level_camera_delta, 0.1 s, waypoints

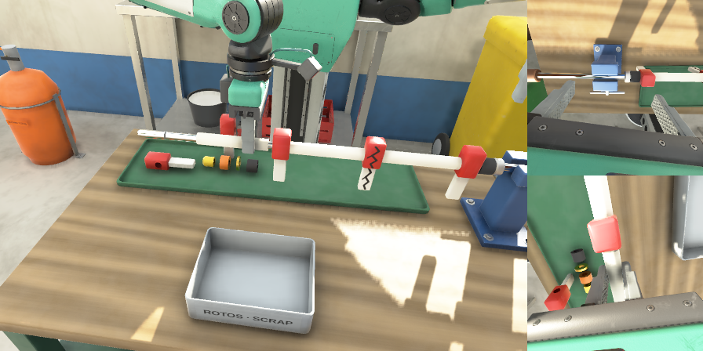R -14 320 502, 0 100 -1, -12 -1 -99, 20. L 420 190 426, 0 100 0, -96 0 29, 110. Camera 454, 2 62 79, 100 -3 0

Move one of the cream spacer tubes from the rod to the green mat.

R460500504500500499480 L499499501500500500500
